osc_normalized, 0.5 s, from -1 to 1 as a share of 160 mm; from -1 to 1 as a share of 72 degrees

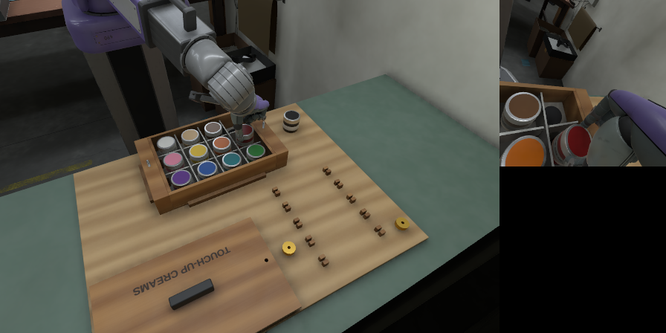R 520 195 887, 0 0 -100, -70 72 0, 21, tips 15 17 122, 15 73 123, 7 32 71, -8 28 65, -17 31 56. Base. Camera 1028 -50 1384, -59 30 -75, 46 89 0

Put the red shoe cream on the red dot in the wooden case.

[-0.003, 0.004, -0.099, 0.000, 0.000, 0.000, 0.50, -0.010, -0.113, 0.020, -0.015, 0.108, 0.012, 0.000, 0.000, 0.000, 0.000, 0.000, 0.007, 0.000, 0.000, 0.000, 0.000, 0.000, 0.000]
